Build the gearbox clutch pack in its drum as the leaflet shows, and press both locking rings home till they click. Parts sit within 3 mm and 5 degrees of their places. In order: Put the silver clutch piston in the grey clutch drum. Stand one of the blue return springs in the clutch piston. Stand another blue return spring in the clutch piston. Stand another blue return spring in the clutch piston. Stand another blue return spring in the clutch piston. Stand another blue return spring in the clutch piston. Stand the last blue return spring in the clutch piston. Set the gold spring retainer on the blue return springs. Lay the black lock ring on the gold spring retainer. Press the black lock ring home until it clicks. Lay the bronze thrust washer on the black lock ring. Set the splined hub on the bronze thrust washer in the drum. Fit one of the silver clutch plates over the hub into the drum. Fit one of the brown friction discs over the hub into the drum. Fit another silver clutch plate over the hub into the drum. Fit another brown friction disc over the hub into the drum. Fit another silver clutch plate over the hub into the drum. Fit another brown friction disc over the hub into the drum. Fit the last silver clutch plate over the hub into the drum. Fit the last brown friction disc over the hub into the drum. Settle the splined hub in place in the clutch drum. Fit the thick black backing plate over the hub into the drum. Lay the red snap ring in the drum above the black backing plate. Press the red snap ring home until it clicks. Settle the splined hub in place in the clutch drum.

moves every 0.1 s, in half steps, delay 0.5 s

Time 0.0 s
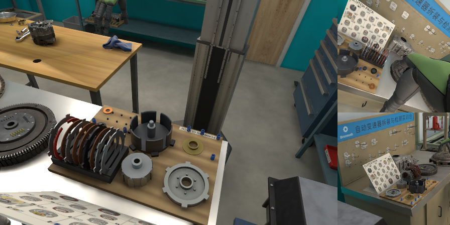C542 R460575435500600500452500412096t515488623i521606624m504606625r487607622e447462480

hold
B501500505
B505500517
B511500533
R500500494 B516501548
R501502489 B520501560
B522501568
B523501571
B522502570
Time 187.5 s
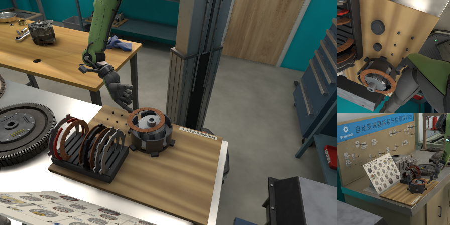C542 R475631402582498442503600500071t515488623i515605623m506543574r490540566e465542448

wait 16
R494506496497504497500t500505501i500496501
R488512496494510494500t500514501i500483502
R488516496491514492500t500515501i500482502
R491520499491516491500t500513500i500486501
R499522503490518489500t500512500i500488500
R508522504492518488500t500513500i500489500
R515522499492514490500t500513500i500489500
R519518494496510493500t500511500i500488500
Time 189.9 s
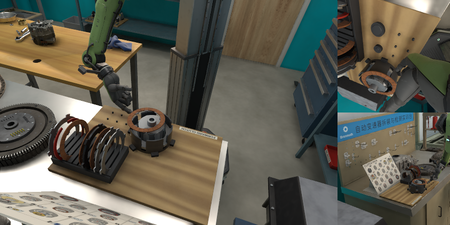C542 R474632401579495439505600498062t516494624i515599625m506543574r490540566e467546448

R519512487t500509500i500488500
R518506484500498500500t500509500i500494500
R517502482498496501500t500500499i500496499
R515500482498496501500t500507498i501489497m500500498r500500499
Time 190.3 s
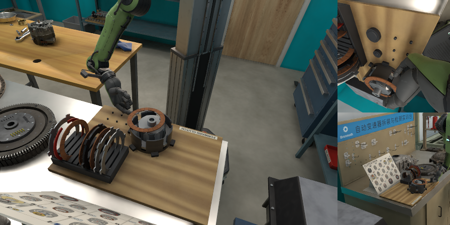C542 R473636401570484431512599490036t516511624i515580626m506543574r490540566e477558447

R511500488t500501500i500499500m500501500r500500501
R505500496t500508499i500493499m500500499r500500499
Rt501514497i502488496m500500497r500500497
Rt500499500i500501500m500500501r500499500
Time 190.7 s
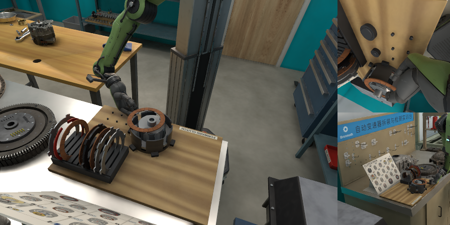C542 R477638398567481429515598487017t515523625i515567626m506543574r490540566e481562445

Rt499498502i499502502r500500502
Rt499497502r500500502
Ri500499501
Rt500505500i501495500
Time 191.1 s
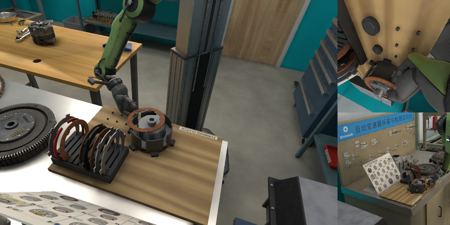C542 R479638396569480430515598487010t516528624i516563625m506544573r490540566e480561445

Rt500505500i501495500
Ri500495500
Rt500504500i500495500
Rt500504500i501495499
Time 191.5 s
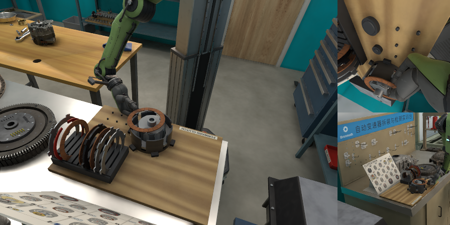C542 R479638396569480430515598487007t515530624i516560625m506544574r490540566e480561445

Rt500504500i501496499
Rt500501499
Rt500505498i501493498m500500499r500500499
Rt501509496i502488496m500500497r500500497
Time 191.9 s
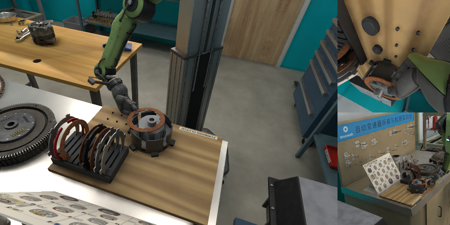C542 R479638396569480430515598487000t515536624i516555626m506544574r490540566e480561445

Rt501511497
R499498498t501512496i502487495m500500497r500500497
R499490492503498497500t501514495i502486494m500500497r500500497
R501482485507494496500m500500497
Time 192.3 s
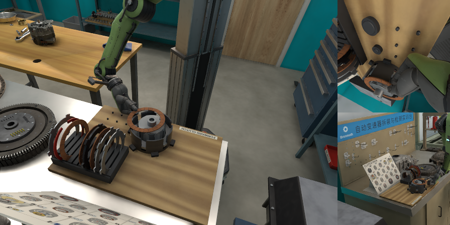C542 R479638396569480430515598487000t515537624i517553626m506544574r490540566e480561445

R504478482509494495500m500500497r500500497
R508478480508494493500m500500497r500501497
R513478481512494492500
R517478482515494493500t502513495m500500497r500501498
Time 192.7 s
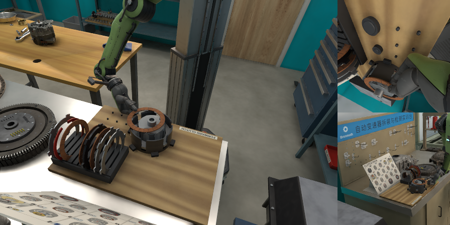C542 R479638396569480430515598487000t516538624i518551626m506544571r490540562e480561445

R522480484515494493500
R523484488514496491500t503514495m500500497r500501498
R515490493509498495500
Rt504514495m500501498r500501499
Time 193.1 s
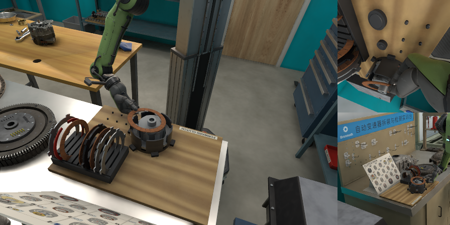C542 R481633391571482432521598496000t515538624i519551625m506544567r490541558e473553445

hold
hold
R503508503508504497500
R504514507514510497500
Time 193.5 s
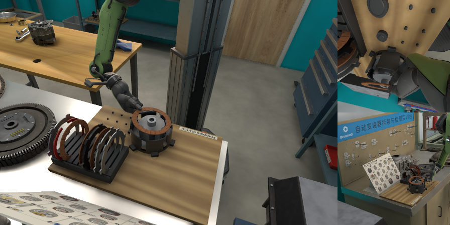C542 R485630388572485432525597506000t515538624i519551625m506544563r490542556e468547444

R503518509516512499500
R503518509516512499500
R502512506512508498500
R499506504504504499500
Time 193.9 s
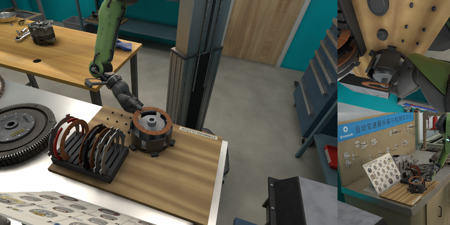C542 R485630388572486432525597506000t516538624i519551625m506545562r490543556e468547444

R497504503t505515495i500487495
R499502504
R502500506
R504500507
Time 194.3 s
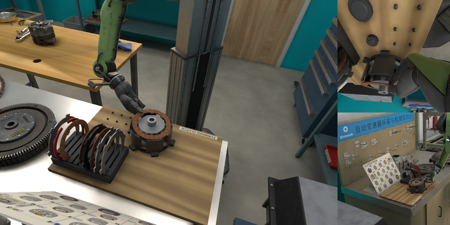C542 R485634390566493425528595516000t516538624i519551625m506545562r490543556e468547446

hold
R499502503498500501500
R495502504
R495502504
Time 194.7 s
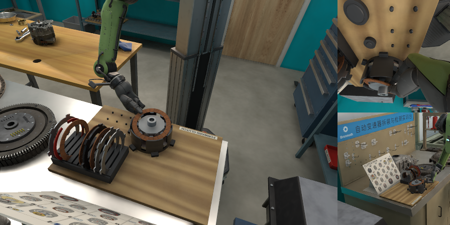C542 R485635391565493424528595516000t516538624i517551626m506545562r490543556e468547447

R497504503497502499500
R497506505
R500506506498502501500
R502506506496502501500
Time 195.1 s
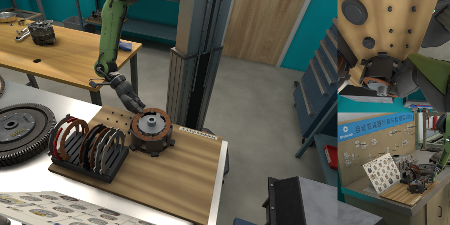C542 R485635391565493424528595515000t516538624i517551626m506545562r490543556e468547447

R502508506
R501510504498502501500i502488495
R501510504499504503500
R503510503
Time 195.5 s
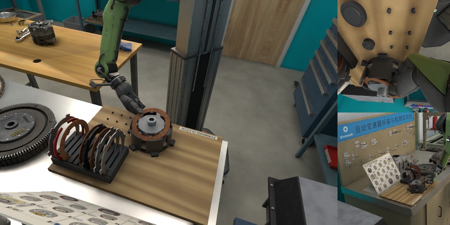C542 R485636391564492424528595514000t516538624i517551625m506545562r490543556e469549447

R503508503498502501500
hold
hold
hold
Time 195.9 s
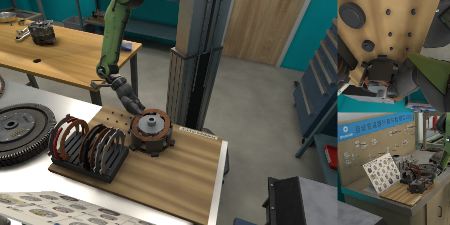C542 R485638391563491423527595512000t517538624i517550625m506545562r490543556e471551448

R501504504499502498500
R501508504500506494500
R501510504500508494500
R501512504500508494500
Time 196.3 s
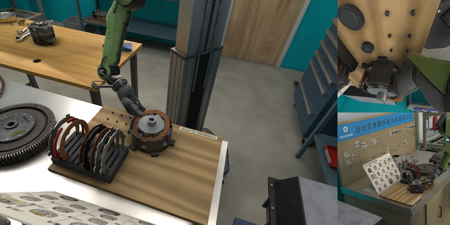C542 R485639391562491422527596510000t517538624i517550625m506545562r490543556e472552448

Rt503516494i502491496
hold
Ri501493498
hold
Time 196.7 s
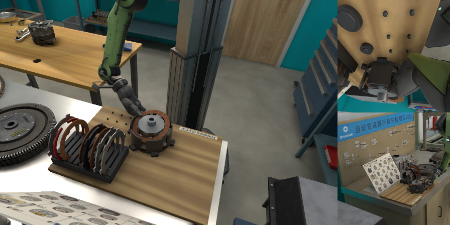C542 R485640391560489421529595509000t517537625i517550625m506545562r490543556e473554448

R499502503
R499496503502498499500
R497490503504496501500
R499488503504494501500
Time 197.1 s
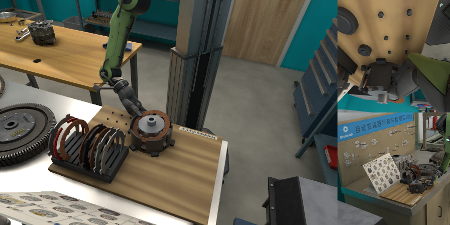C542 R485641391558488419531595508000t517535625i518548624m506545562r490543556e475556448

R501486504504494501500t503518493
R501488502504496501500
R501490502t502516494i501489496
R500494500500498500500
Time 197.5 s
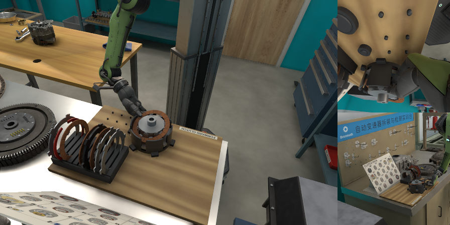C542 R485640391559489420531595509000t517536625i517549625m506545562r490543556e475556448

hold
R503498503
R506500504
R506504504
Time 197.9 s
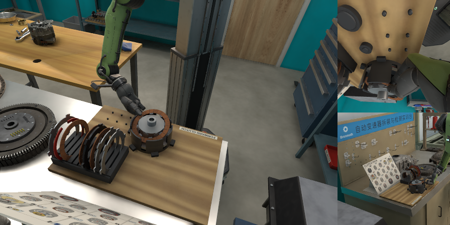C542 R484638392561492421530594514000t517538624i517551626m506545562r490543556e471551448

R506506504498502501500
R506508504499502503500
R505510503499502503500
R505508503498502501500i502492497
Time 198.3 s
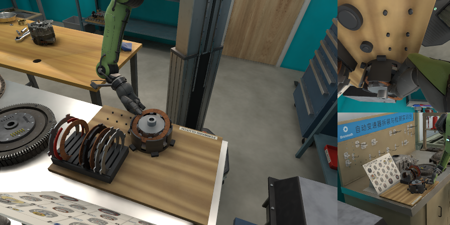C542 R485638392562492422530594514000t517537624i517550625m506545562r490543556e471550448

hold
hold
hold
R502504499499504496500
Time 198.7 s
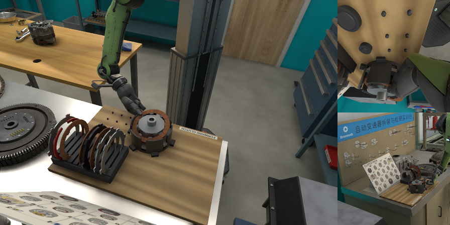C542 R485639392561493421528595513000t517536624i517549625m506545562r490543556e471551449

R499508498500506494500
R499512496500508494500
R497512499500508494500
R497510499501506496500
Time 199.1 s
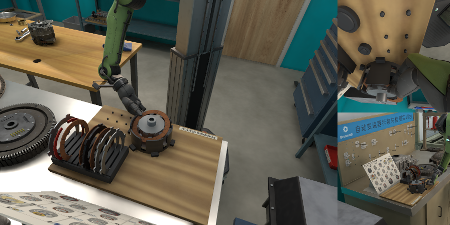C542 R485640392561492421528595512000t517536624i518549625m506545562r490543556e472552449

Ri500495498
hold
hold
R498498501501498502500
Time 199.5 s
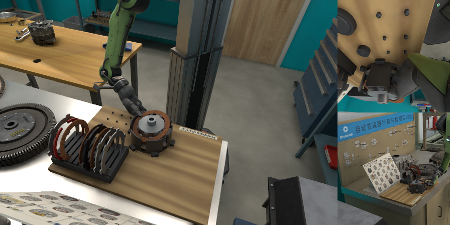C542 R485641392557489418533594510000t517535625i518548625m506545562r490543556e474555448

R498494501501496504500
R498490501501494504500
R498488501501494504500
R501486502501494504500
R503486503501494504500
